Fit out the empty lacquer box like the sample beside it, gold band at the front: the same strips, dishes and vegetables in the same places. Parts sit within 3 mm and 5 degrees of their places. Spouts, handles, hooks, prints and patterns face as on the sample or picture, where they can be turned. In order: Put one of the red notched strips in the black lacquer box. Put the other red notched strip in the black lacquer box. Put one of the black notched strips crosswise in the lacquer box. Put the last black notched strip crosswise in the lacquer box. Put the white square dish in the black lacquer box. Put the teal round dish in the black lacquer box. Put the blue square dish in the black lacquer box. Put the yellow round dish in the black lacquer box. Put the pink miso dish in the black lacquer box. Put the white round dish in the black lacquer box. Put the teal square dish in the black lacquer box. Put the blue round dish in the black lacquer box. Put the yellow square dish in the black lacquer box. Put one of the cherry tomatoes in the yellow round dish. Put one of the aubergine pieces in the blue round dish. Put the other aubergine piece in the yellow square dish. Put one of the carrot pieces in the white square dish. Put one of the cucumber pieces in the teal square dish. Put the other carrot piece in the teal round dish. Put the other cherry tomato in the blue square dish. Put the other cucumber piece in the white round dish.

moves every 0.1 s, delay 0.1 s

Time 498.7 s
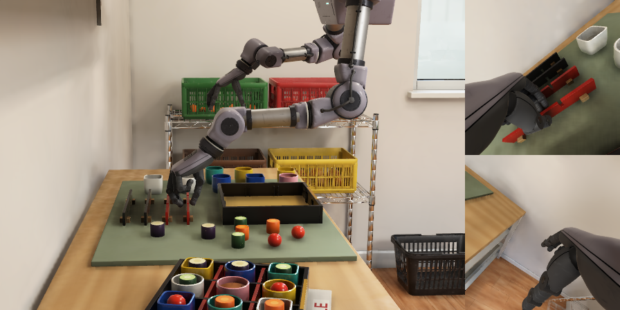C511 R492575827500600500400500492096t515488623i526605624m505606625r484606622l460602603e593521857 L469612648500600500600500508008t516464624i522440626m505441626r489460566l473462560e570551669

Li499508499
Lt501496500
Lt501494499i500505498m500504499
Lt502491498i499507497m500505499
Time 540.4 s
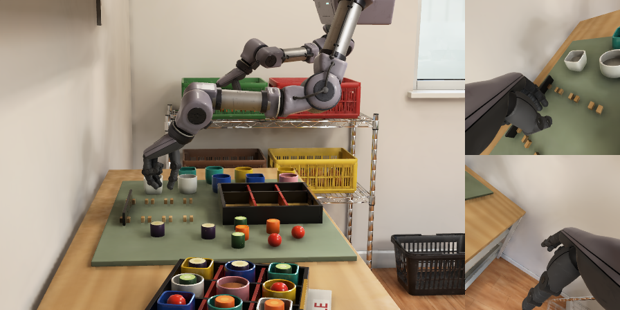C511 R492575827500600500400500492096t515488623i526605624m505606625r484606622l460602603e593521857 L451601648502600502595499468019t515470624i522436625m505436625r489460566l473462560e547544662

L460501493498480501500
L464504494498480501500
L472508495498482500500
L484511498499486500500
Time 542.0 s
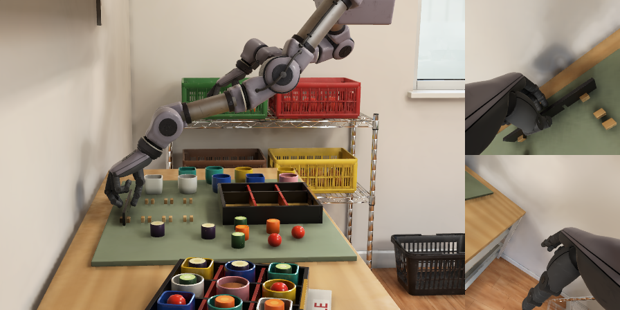C511 R492575827500600500400500492096t515488623i526605624m505606625r484606622l460602603e593521857 L432612645500600500600500508019t515470624i522436625m505436625r489460566l473462560e527535670

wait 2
Lt501493500i499506500m500507500
Lt501491500m500507501
Li499506500m500507501
Li499507499m500505500
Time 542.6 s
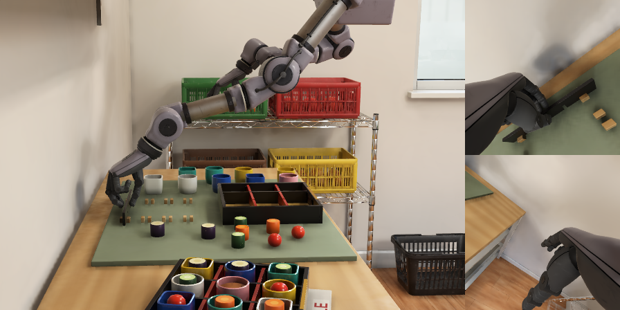C511 R492575827500600500400500492096t515488623i526605624m505606625r484606622l460602603e593521857 L432612645500600500600500508007t516464625i521441625m505442626r489460566l473462560e527535670

Lt501496499m500503499
Lt501495499i499506499m500504498
Lt501492498i499508498m500504498
Lt502490498i499510497m500505498
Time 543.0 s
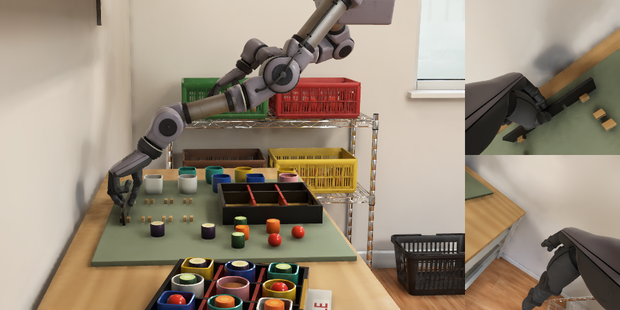C511 R492575827500600500400500492096t515488623i526605624m505606625r484606622l460602603e593521857 L432612645500600500600500508003t516463625i521446625m505445625r489460566l473462560e527535670

Lt502488497i499511496m500505498
Lt502486496
Lt502486495i499508496
hold
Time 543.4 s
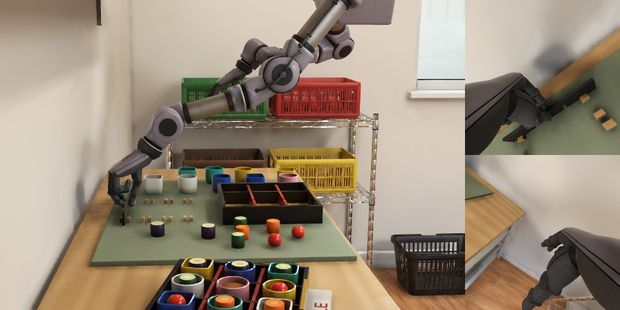C511 R492575827500600500400500492096t515488623i526605624m505606625r484606622l460602603e593521857 L432612645500600500600500508001t516463626i521447625m505446625r489460566l473462560e527535670

L500499500
L500489500500502500500
L500477500500504500500
L500462499500507500500
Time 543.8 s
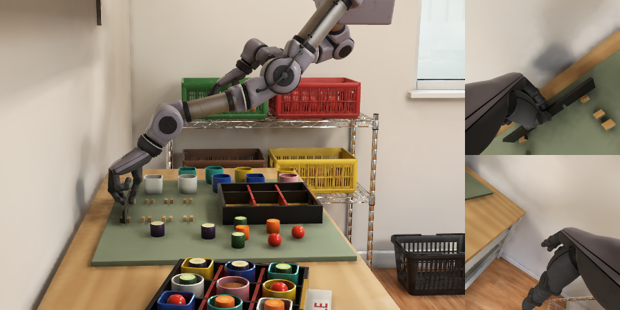C511 R492575827500600500400500492096t515488623i526605624m505606625r484606622l460602603e593521857 L432608645500600500600500506001t516463625i521447625m505446625r489460566l473462560e529537670

L504455499500510500500
L517465498500515500500
L532482499501518500500
L542494498501520499500
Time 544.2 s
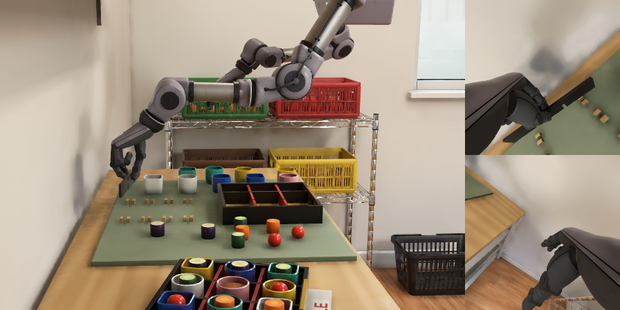C511 R492575827500600500400500492096t515488623i526605624m505606625r484606622l460602603e593520857 L438594644499600500599501486001t516463625i521447625m505446625r489460566l473462560e539541664

L543499498500520499500
L544500499500520500500
L545501499501520500500
L545501498501520499500
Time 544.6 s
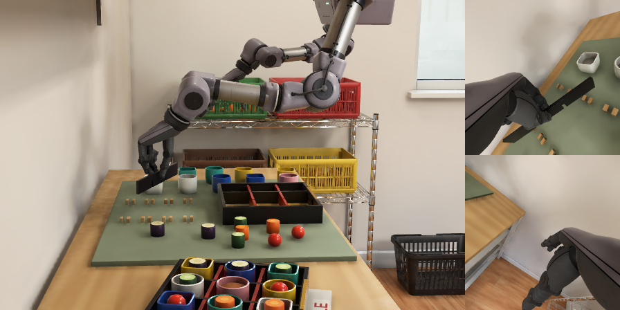C511 R492575827500600500400500492096t515488623i526605624m505606625r484606622l460602603e593520857 L457593644499600499591500459001t516463625i521447625m505446625r489460566l473462560e555545655

L544500498501520499500
L544501498501519499500
L545501498501520500500
L544501498501519500500
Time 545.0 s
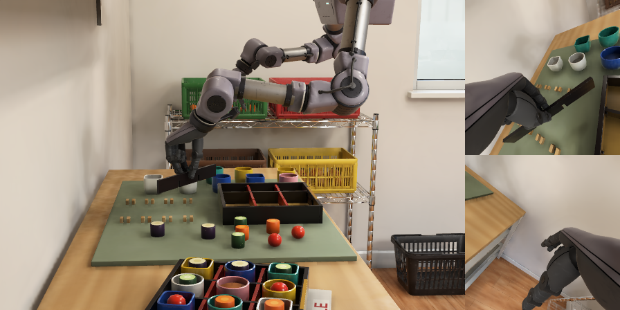C511 R492575827500600500400500492096t515488623i526605624m505606625r484606622l460602603e593520857 L475593644500600500576500435001t516463625i521447625m505446625r489460566l473462560e570543643

L544500498501519499500
L545501498500520499500
L545501498500520499500
L545501498501520500500
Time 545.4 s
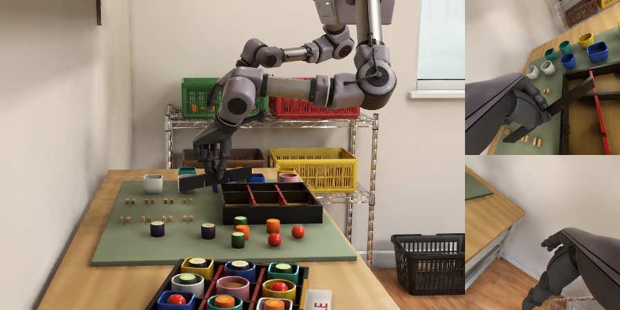C511 R492575827500600500400500492096t515488623i526605624m505606625r484606622l460602603e593520857 L493593644500600499555499417001t516463625i521447625m505446625r489460566l473462560e583537632

L545500498501520500500
L544500497501519499500
L543501498500519499500
L538506498500519499500
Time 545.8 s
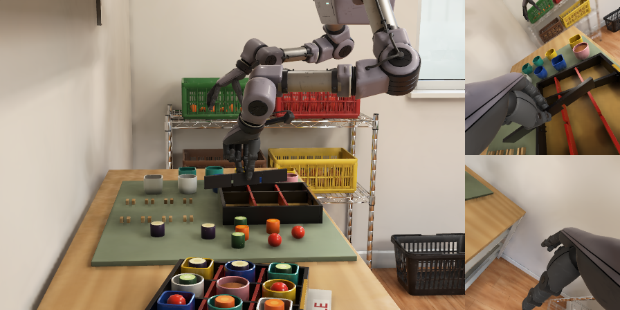C511 R492575827500600500400500492096t515488623i526605624m505606625r484606622l460602603e593520857 L511593643500600500530500405001t516463625i521447625m505446625r489460566l473462560e594526622

L532511498500518500500
L520514499501514500500
L510514500501510499500
L503510500
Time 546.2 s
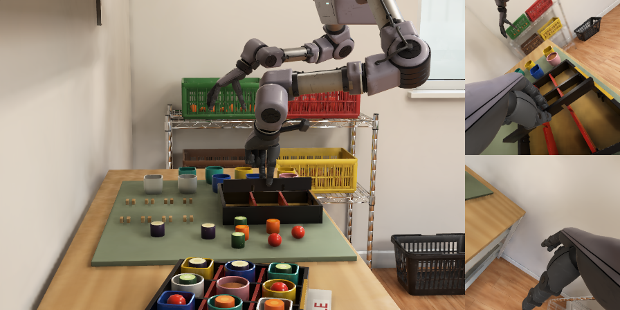C511 R492575827500600500400500492096t515488623i526605624m505606625r484606622l460602603e593521857 L521598643500600500509500400001t516463625i521447625m505446625r489460566l473462560e596526623

hold
L500500499
hold
hold
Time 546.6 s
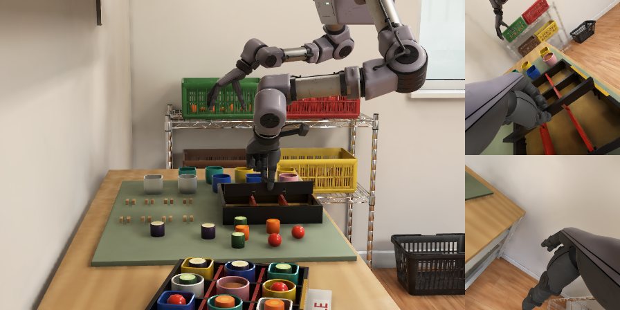C511 R492575827500600500400500492096t515488623i526605624m505606625r484606622l460602603e593521857 L521599643500600500508500400001t516463625i521447625m505446625r489460566l473462560e596527624

hold
L500501500498502503500
L500501500497503504500
L501503500498502503500
L500504500
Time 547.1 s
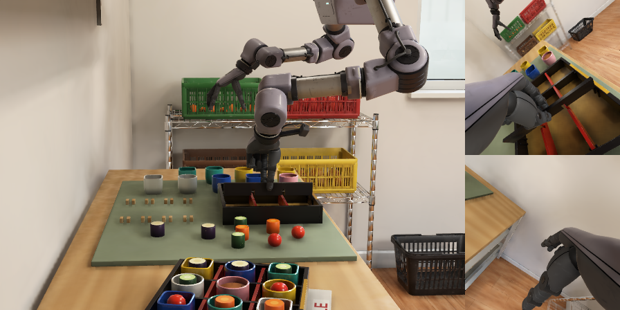C511 R492575827500600500400500492096t515488623i526605624m505606625r484606622l460602603e593521857 L521600643497600498506498400001t516463625i521447625m505446625r489460566l473462560e597527624

L501504500
L501503500
L501503500500500499500
L500503500
